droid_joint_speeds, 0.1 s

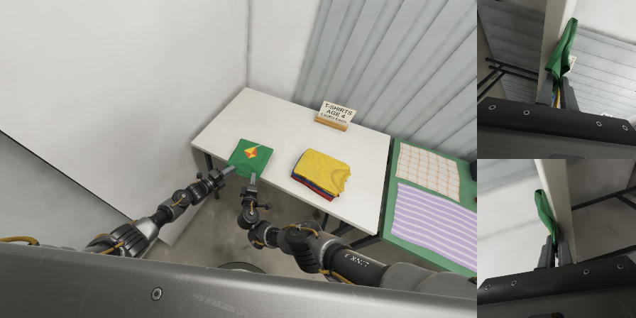R joints 31 -10 -123 28 66 -51 -12, 567 -15 10, 99 -5 -13, -12 6 -99, 7. L joints 15 14 -34 60 -12 21 -74, 591 88 16, 75 -65 -13, 12 -5 99, 13. Torso joints 845. Base. Head 6 54. Camera 123 8 751, 59 6 -81, 10 -99 0

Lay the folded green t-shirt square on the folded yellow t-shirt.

[0.00, 0.00, 0.00, 0.00, -0.01, 0.00, 0.01, 0.95, 0.02, -0.01, 0.00, 0.01, 0.02, 0.06, -0.02, 0.62, 0.000, 0.000, 0.000, 0.00, 0.00, 0.00]
